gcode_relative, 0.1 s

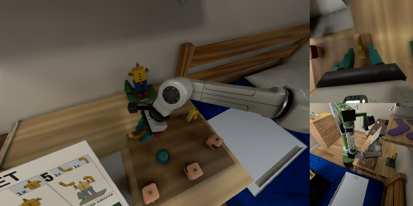R 636 321 58, -35 39 -85, 76 65 -1, 45. Base. Head 20 53. Camera 512 220 454, 57 21 -80, 34 -94 0

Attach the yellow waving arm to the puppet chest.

G91 G1 X-0.2 Y0.9 Z-2.3
